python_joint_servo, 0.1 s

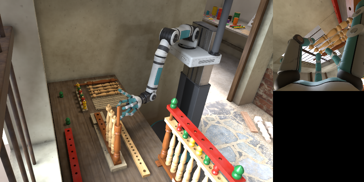R joints -32 76 89 12 -74 -91, 723 349 193, 94 34 -1, -34 94 3, 44, tips 0 -30 146, 113 -37 129, 18 24 146, -18 24 147, -112 -36 130. Torso joints 866. Base. Camera 1118 1376 1004, -36 -77 -52, -92 39 7
arm.servo_j([-0.550, 1.321, 1.546, 0.209, -1.290, -1.595])
arm.gripper.move(0.044)
arm.move_thumb(0.000, -0.030, 0.146)
arm.move_index(0.113, -0.037, 0.129)
arm.move_middle(0.018, 0.024, 0.146)
arm.move_ring(-0.018, 0.024, 0.147)
arm.move_little(-0.112, -0.036, 0.130)
torso.move(0.866)
base.move(0.000, 0.000, 0.000)

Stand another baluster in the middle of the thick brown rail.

arm.servo_j([-0.553, 1.333, 1.523, 0.213, -1.275, -1.601])
arm.move_middle(0.019, 0.024, 0.147)
arm.move_little(-0.114, -0.037, 0.128)
base.move(-0.021, -0.027, 0.000)
